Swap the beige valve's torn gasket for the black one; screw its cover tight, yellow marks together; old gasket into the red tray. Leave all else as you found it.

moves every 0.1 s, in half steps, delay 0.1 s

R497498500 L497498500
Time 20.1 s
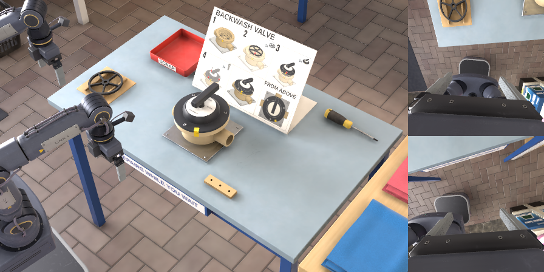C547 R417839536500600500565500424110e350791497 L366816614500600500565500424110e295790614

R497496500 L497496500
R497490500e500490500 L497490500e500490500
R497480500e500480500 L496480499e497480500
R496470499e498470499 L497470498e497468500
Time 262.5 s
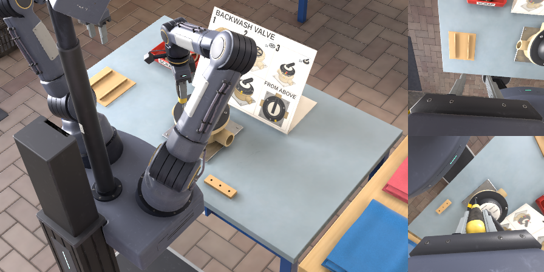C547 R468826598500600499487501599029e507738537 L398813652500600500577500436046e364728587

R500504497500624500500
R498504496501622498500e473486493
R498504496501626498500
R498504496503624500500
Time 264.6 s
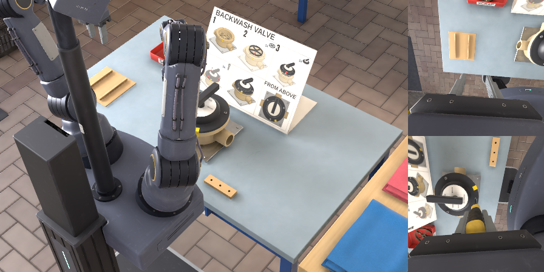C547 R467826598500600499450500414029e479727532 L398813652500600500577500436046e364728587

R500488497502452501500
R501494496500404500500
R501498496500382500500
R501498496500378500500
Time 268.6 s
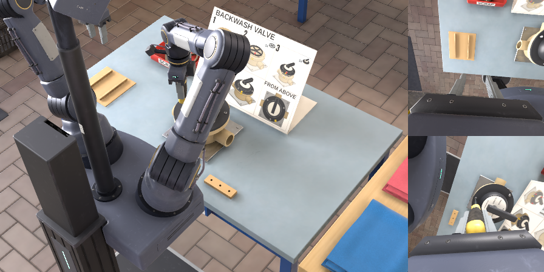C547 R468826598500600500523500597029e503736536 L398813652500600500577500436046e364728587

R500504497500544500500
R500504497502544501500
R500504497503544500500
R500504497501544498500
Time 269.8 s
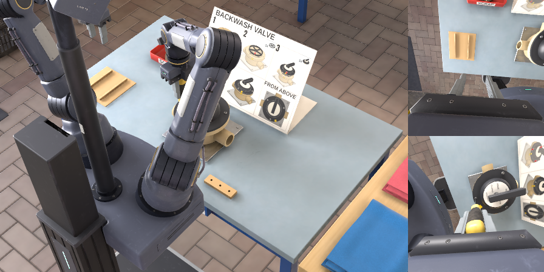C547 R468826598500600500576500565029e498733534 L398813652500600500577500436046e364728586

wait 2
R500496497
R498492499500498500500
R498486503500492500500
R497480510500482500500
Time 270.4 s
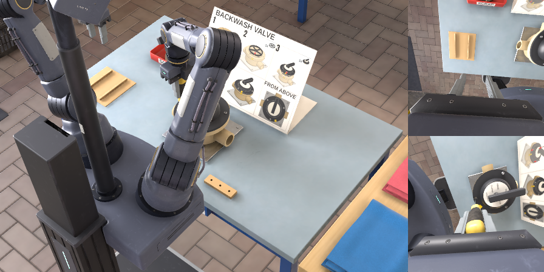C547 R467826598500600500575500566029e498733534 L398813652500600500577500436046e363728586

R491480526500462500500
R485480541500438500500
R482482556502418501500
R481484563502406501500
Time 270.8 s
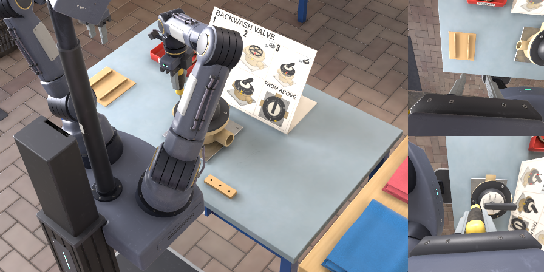C547 R465821605500600499548501588029e498735538 L398813652500600500577500436046e363728586

R489486563502400501500
R500490562503402500500
R517496559503400500500
R529500556502400501500
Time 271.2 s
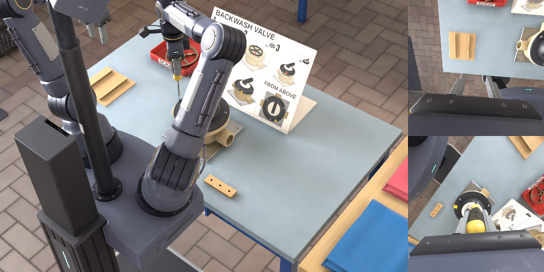C547 R463819617500600499487500599029e501742550 L398813652500600500577500436046e363728586

R537504551500404500500
R538506547500408500500
R532510538502418501500
R521514525502434501500
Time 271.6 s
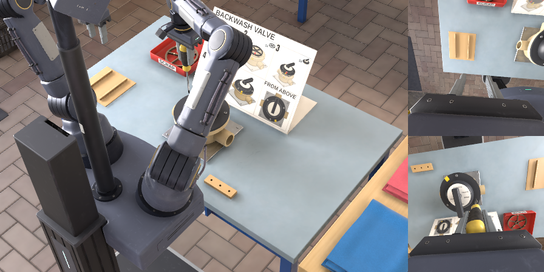C547 R471820630500600499421500561029e505752559 L398813652500600500577500436046e363728586

R510512510503456500500
R503510502501476498500
R500504497500490500500
R500500497
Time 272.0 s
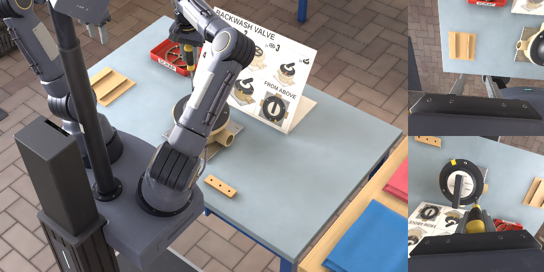C547 R473823633500600500407500536029e507756562 L398813652500600500577500436046e363728586

hold
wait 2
R500504497
R501510498
R502512497
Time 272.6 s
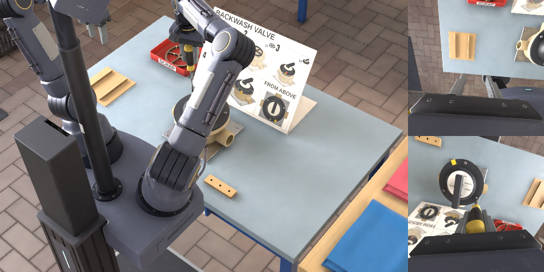C547 R473823633500600499407500536029e507756563 L398813652500600500577500436046e363728586

R502510497501508498500
R501506496501548498500e498498499
R502504497500594500500
R502504497500618500500
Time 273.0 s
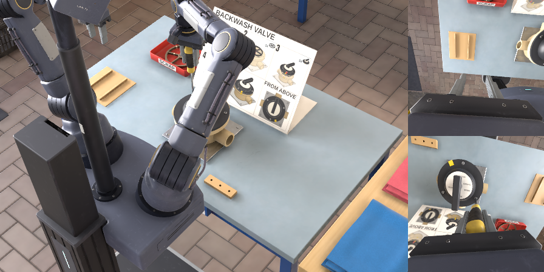C547 R473825633500600500409500542029e507756563 L398813652500600500577500436046e363728586

R502504497500622500500
R501504496501622498500
R501504496501622498500
R501504496500624500500
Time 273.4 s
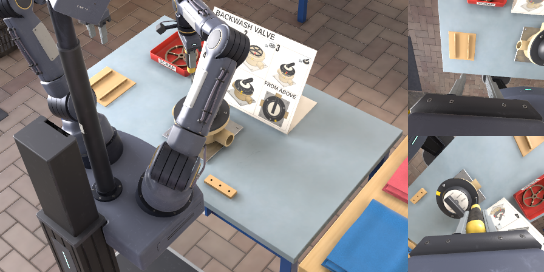C547 R474825632499600500470500595029e503752561 L398813652500600500577500436046e363728586

R501504496500624500500
R500504497501626498500
R498504496501624498500e475484497
R500504497501624498500
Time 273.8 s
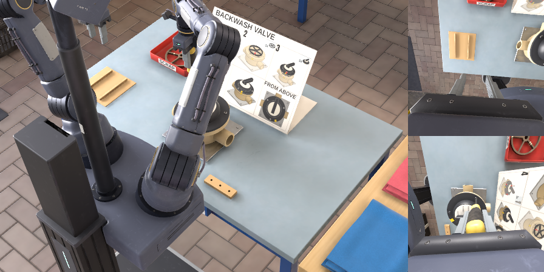C547 R474825632500600500555500583029e497747560 L398813652500600500577500436046e363728586

R500504497500622500500
R500504497500624500500
R498504496501626498500
R498504496501624498500
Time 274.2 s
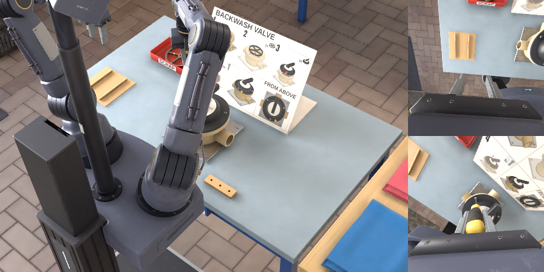C547 R473825632500600499600500498029e491744559 L398813652500600500577500436046e364728587

R500504497501622498500
R498504499500624500500
R498504499500626500500
R498504499501626498500
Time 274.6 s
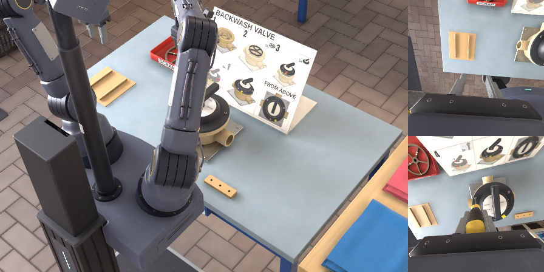C547 R473825632500600500570500428029e484741559 L398813652500600500577500436046e364728586

R498504499501624498500
R500506500500624500500
R501504498500614500500
R501504498500574500500
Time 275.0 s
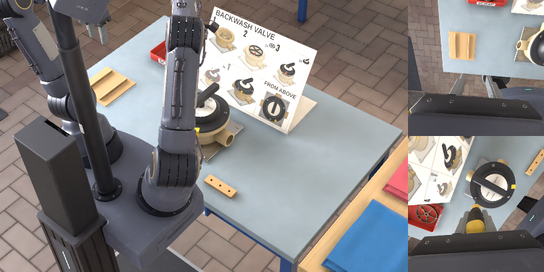C547 R473825632500600499476499403029e476740559 L398813652500600500577500436046e363728586

R500504497501530498500
hold
hold
R502496497
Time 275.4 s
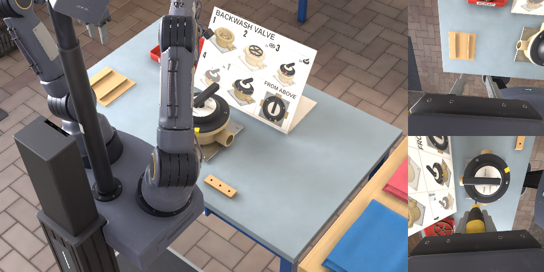C547 R473825633500600500446500416029e473740559 L398813652500600500577500436046e364728587

R502490497502492501500
R501488496500450500500
R499492494500406500500e534502497
R498496496500384500500
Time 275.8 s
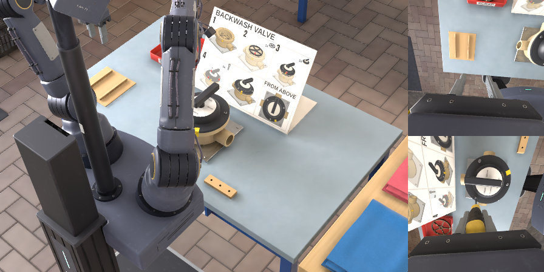C547 R473824632500600500459500409029e474739558 L398813652500600500577500436046e363728586

R501498496500378500500
R501498496500378500500
R501498496499380502500
R502498497499378502500
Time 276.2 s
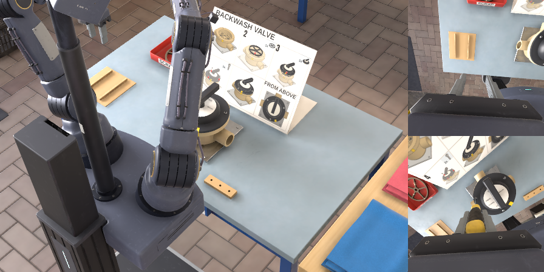C547 R473824632501600500533500406029e482741558 L398813652500600500577500436046e363728586

R502498497500378500500
R502498497502380501500
R502500497500380500500
R502500497500378500500
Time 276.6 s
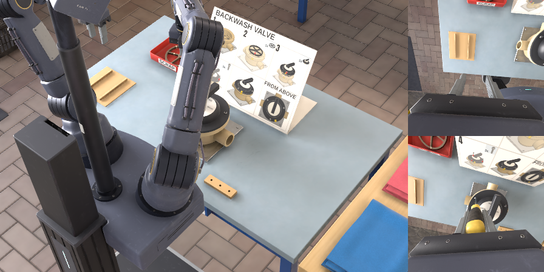C547 R473824632500600500597500477029e489743558 L398813652500600500577500436046e363728586

R501498498500378500500
R501498498500378500500
R501498498500380500500
R501498498500380500500e535524506
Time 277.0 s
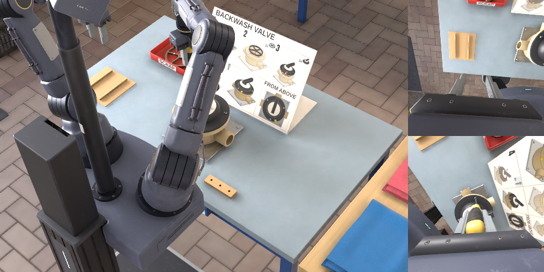C547 R474824632500600500579500562029e495746559 L398813652500600500577500436046e363728586

R501498498502380501500
R501500498500378500500
R498498499500376500500
R498498499500378500500
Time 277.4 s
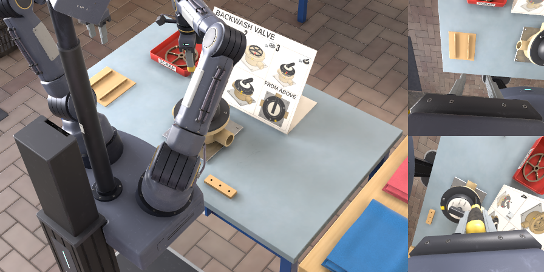C547 R474824632500600500502500600029e502750560 L398813652500600500577500436046e363728586

R498498499500378500500
R500498497500378500500
R498500499502386501500
R500498497502428501500
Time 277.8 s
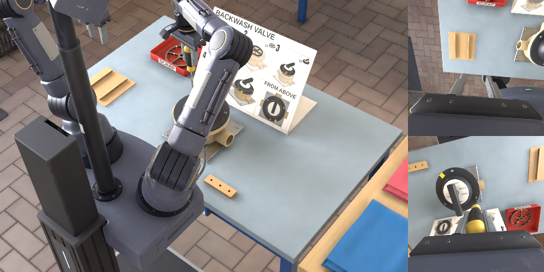C547 R473824633500600500423500564029e506755562 L398813652500600500577500436046e363728586

R500498497500474500500
hold
hold
R500500497500500500500
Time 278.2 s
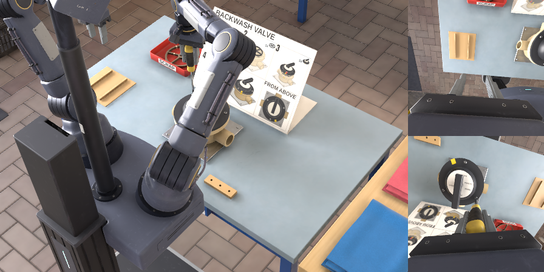C547 R473824633500600500407500536029e507756563 L398813652500600500577500436046e363728586

R499502494
R499508494
R501510496500508500500
R502506497500548500500
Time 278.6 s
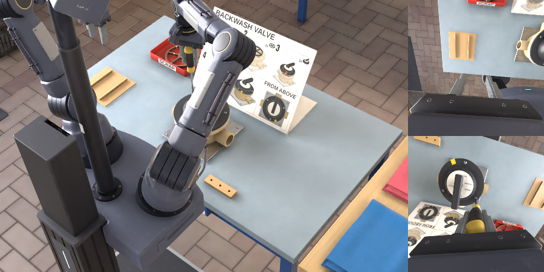C547 R473825633500600500407500536029e507757563 L398813652500600500577500436046e363728586

R502506497500594500500
R502504497500618500500e485486497
R501504496500624500500
R501504496500622500500
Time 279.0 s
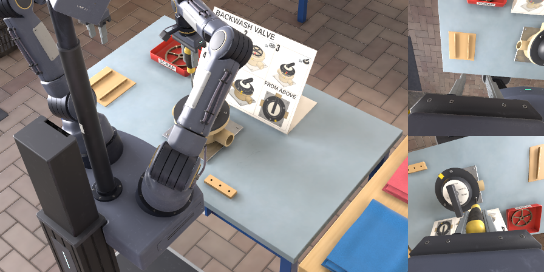C547 R473825633500600500432500573029e505754562 L398813652500600500577500436046e363728586

R501504496500622500500
R501504496500626500500
R499504494500626500500
R498504496500624500500
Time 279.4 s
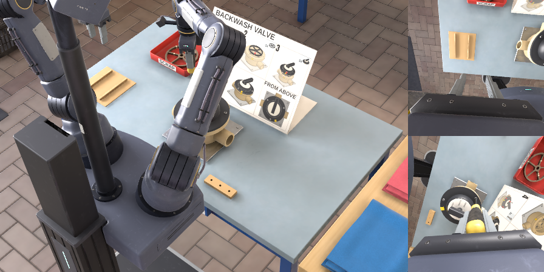C547 R474825632500600500514500599029e500749560 L398813652500600500577500436046e363728586

R498504496500624500500
R498504496500624500500
R498504496500624500500
R498504496500622500500
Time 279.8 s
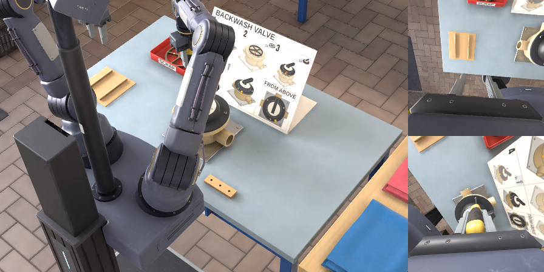C547 R473826632500600500592500540029e494745559 L398813652500600500577500436046e363728586

R498504496500622500500e473490500
R498504496500624500500
R498504499500622500500
R498504499500624500500
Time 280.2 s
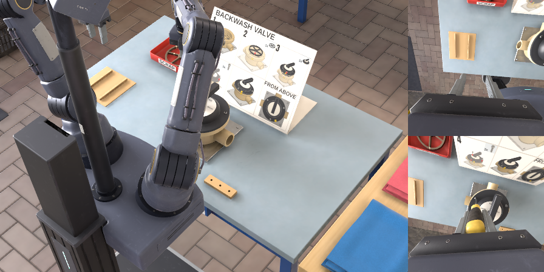C547 R473826632500600500589500454029e487742558 L398813652500600500577500436046e363728586

R498504499500624500500
R498504499501622498500
R498504499500624500500
R500504497500622500500
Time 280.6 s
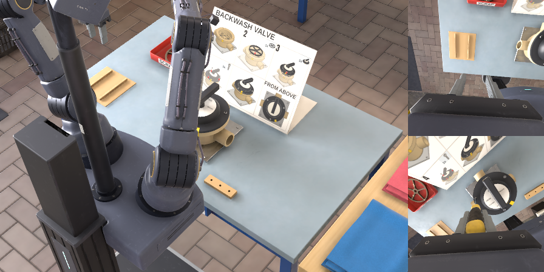C547 R473826632500600500530500405029e480741559 L398813652500600500577500436046e363728586

R500504497500616500500
R500504497500574500500
R500504497500530500500
hold
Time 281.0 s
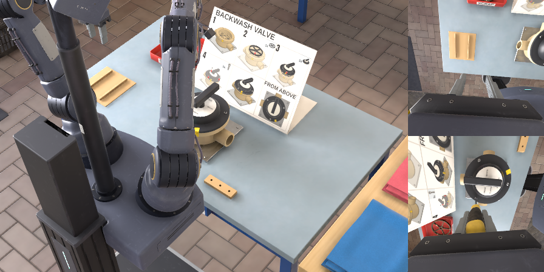C547 R473826632500600500447500415029e473740559 L398813652500600500577500436046e363728586

hold
R500496497
R501490496500492500500
R501488496500450500500
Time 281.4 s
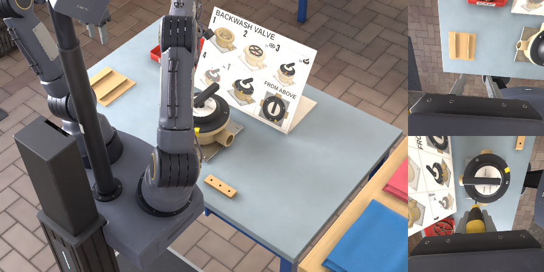C547 R473826632500600500446500416029e473740559 L398813652500600500577500436046e363728586

R501492496500406500500
R499496494500382500500
R501498496500378500500
R501498496500378500500e543508502
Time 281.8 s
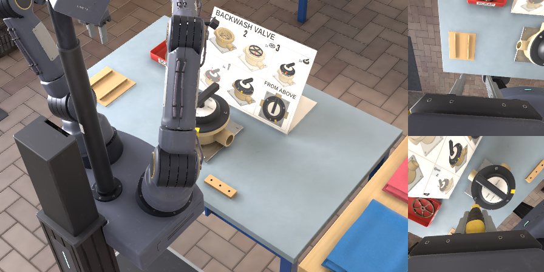C547 R473824632501600500511500401029e477740558 L398813652500600500577500436046e363728586

R501498496499378502500
R501498496499378502500
R502498497502378501500
R502498497502378501500
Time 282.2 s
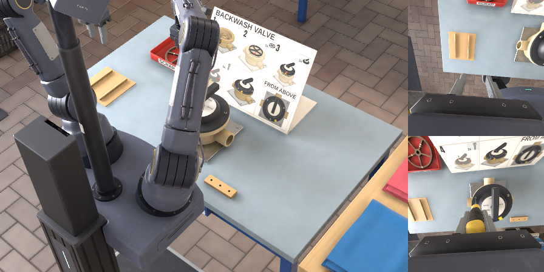C547 R473824632500600500584500446029e486742558 L398813652500600500577500436046e363728586

R502498497500378500500
R502500497500378500500
R502500497500378500500
R501498498500378500500
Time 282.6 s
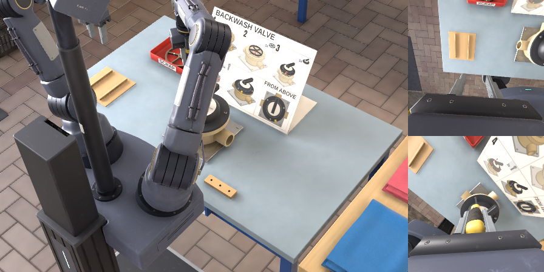C547 R473824632500600500595500532029e492744559 L398813652500600500577500436046e363728586

R501498498500378500500
R501498498500378500500
R501498498502378501500
R500498500502378501500
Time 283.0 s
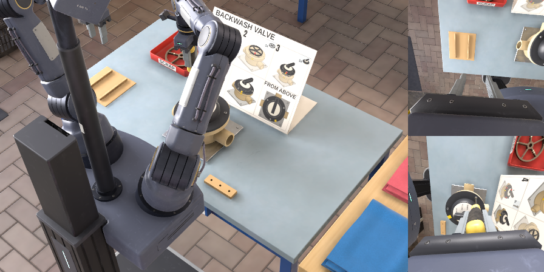C547 R474824632500600500534500594029e498748560 L398813652500600500577500436046e363728586

R498498499500380500500
R498498499500380500500e527528510
R498500499500380500500
R500500497502378501500
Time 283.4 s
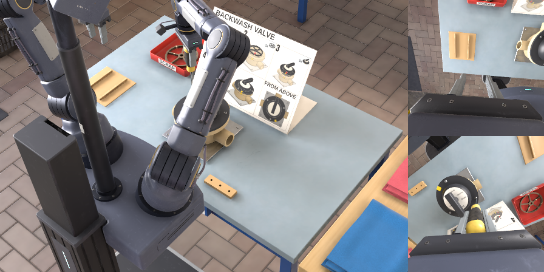C547 R473824633500600500448500586029e504752561 L398813652500600500577500436046e363728586

R498498499502386501500
R500498497500430500500
R500498497500472500500
hold
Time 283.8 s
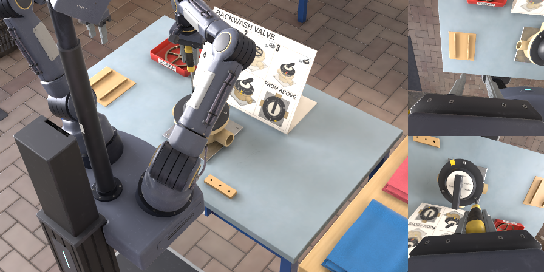C547 R473824633500600500407500537029e507757563 L398813652500600500577500436046e363728586

hold
R500500497
R500502497
R500506497
R501510498500508500500
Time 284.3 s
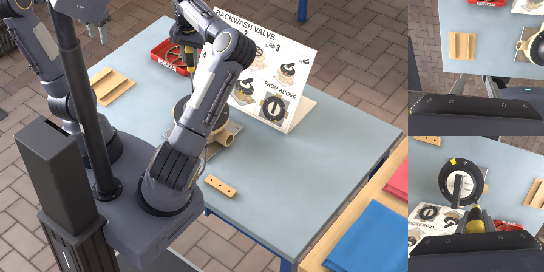C547 R473824633500600500407500536029e507757563 L398813652500600500577500436046e363728586

R502506497500548500500
R501504496500594500500
R501504496500618500500
R501504496501620498500
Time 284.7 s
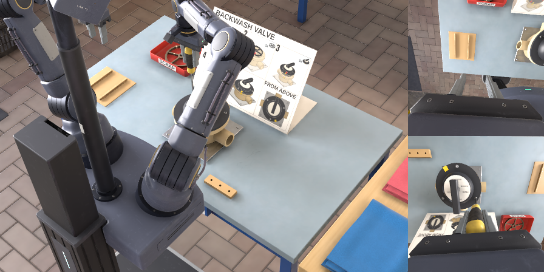C547 R474826633499600500425500566029e506755562 L398813652500600500577500436046e363728586

R501504496500622500500e482482494
R501504496500622500500
R501504496500626500500
R499504494500626500500
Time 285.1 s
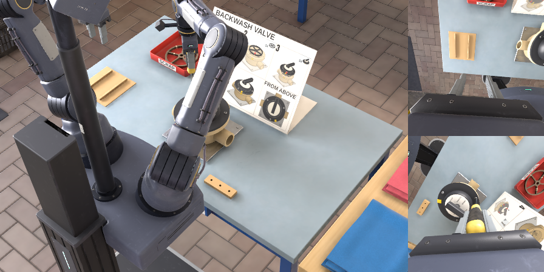C547 R474826632500600500502500600029e502751561 L398813652500600500577500436046e363728586

R498504496500624500500
R498504496500622500500
R498504496500622500500
R498504496500622500500
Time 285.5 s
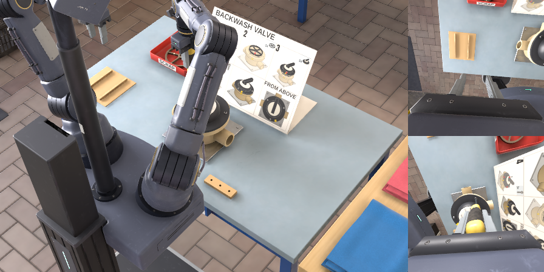C547 R474826632500600500580500559029e495746559 L398813652500600500577500436046e363728586

R498504496500622500500e473490500
R498504496500624500500
R500504497500624500500
R498504499500624500500
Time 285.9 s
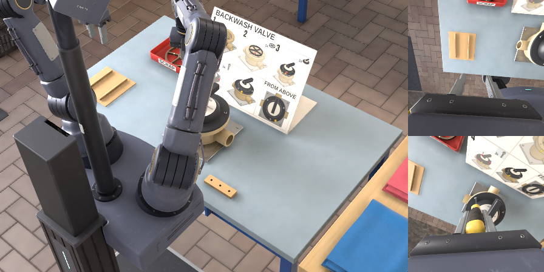C547 R473826632500600500597500476029e489743559 L398813652500600500577500436046e363728586

R498504499500622500500
R498504499501624498500
R498504499501624498500
R498504499500624500500
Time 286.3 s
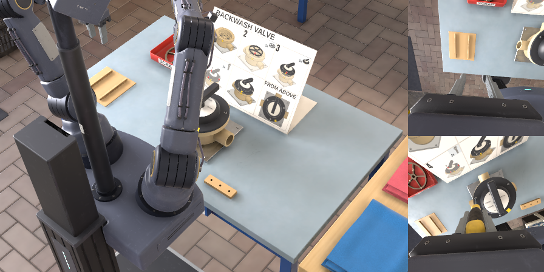C547 R473826632500600500541500409029e482741559 L398813652500600500577500436046e363728586

R501504498500624500500
R501504498500616500500
R500504497501574498500
hold
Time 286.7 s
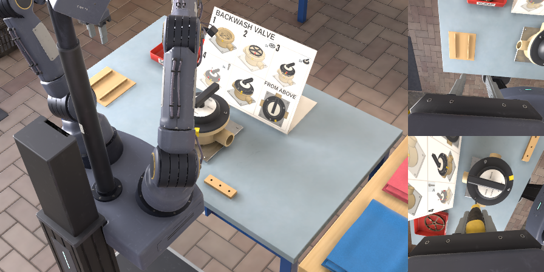C547 R473826632499600500456499410029e474740559 L398813652500600500577500436046e363728586

hold
R501504498500500500500
hold
hold
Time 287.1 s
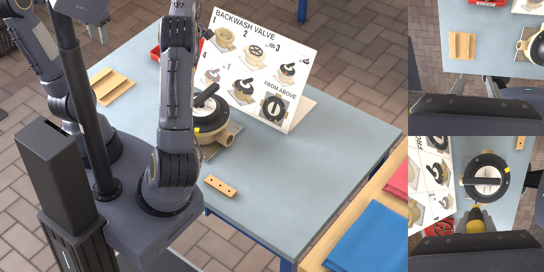C547 R473826632500600500446500416029e473740559 L398813652500600500577500436046e363728586

R501496496
R501488496500492500500
R501486496500450500500
R501492496500404500500
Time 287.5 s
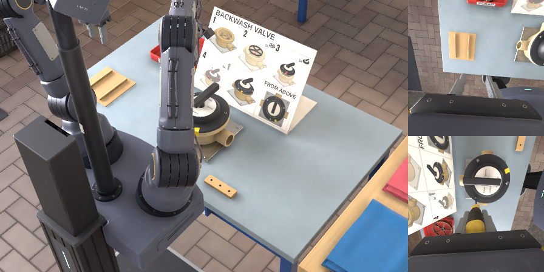C547 R473825632500600499447500415029e473740559 L398813652500600500577500436046e363728586

R501498496502382501500e543504499
R501498496502378501500
R501498496500378500500
R499498494500380500500
